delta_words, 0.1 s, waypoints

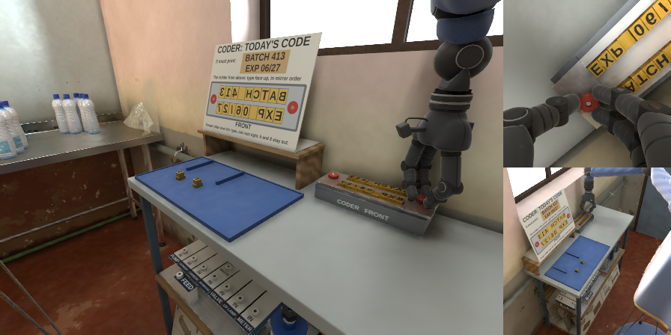R 357 251 466, 1 100 1, 4 -1 100, 14, tips 0 -20 176, 15 15 177, -15 17 178. Base. Camera 320, -1 36 93, 100 2 0

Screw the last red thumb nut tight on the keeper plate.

R right 1 down 1 near 2 cw 25 tipleft 1 close 13t500511496i500490496m500489496 B500500500
